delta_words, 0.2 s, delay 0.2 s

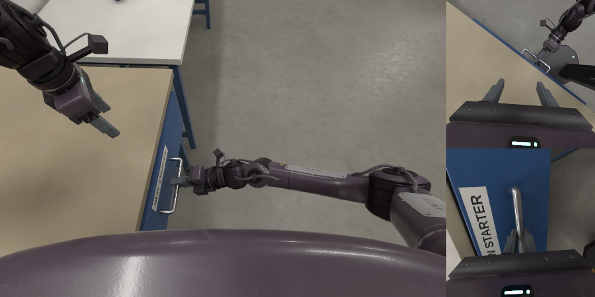R -151 657 246, -91 42 4, 42 91 -2, 14. L -254 378 290, 15 98 9, 48 0 -88, 69. Base. Head 0 60. Camera 731, 0 87 50, 100 0 0

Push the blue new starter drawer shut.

R left 13 away 3 cw 1 close 14 L left 1 away 1 tipaway 0 B500500500 E499500
